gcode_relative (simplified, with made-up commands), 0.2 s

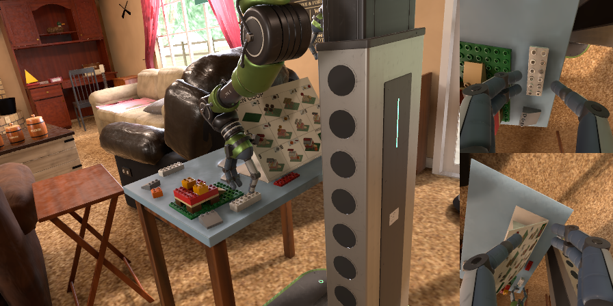R 300 -419 342, 0 0 -100, -86 -50 0, 42, tips 0 -30 145, 12 30 146, -12 29 147. L 155 188 60, 0 0 -100, -100 -3 0, 42, tips 0 30 145, 12 -29 146, -12 -29 147. Base. Camera -513 735 462, 75 -58 -33, -64 -76 -13

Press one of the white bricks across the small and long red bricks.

T1 G91 G1 X0.0 Y0.0 Z0.0 A0.0 B0.0 C0.0 S42.6
T2 G91 G1 X0.1 Y-0.2 Z-7.1 A0.1 B0.0 C-0.5 S42.3
